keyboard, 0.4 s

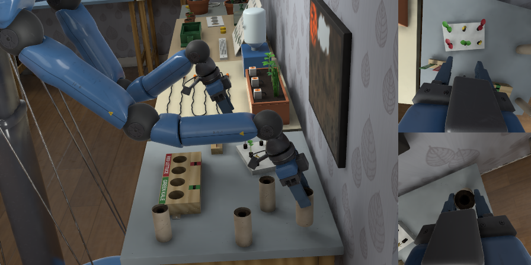R 208 768 1113, 40 91 -9, -22 0 -98, 44. L 37 692 1508, 38 93 0, -1 0 -100, 55. Base. Camera 880, -4 45 89, 100 9 0

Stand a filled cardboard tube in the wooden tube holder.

R> a38 r66 w34 q3 x2
